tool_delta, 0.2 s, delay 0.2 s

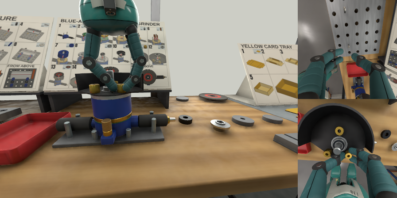R -56 28 207, 5 100 1, 96 -5 27, 7, tips 0 -13 145, 12 11 146, -12 12 146. L -479 -47 132, 0 100 0, 7 0 100, 19, tips 0 19 145, 12 -18 146, -12 -18 147. Base. Head -6 16. Camera 148, 0 27 96, 100 0 0

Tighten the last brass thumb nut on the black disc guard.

R498501490499499501506t500497500i500503500m500503500 L500500500500500500501t500501500i500499500m500500500 B500500500
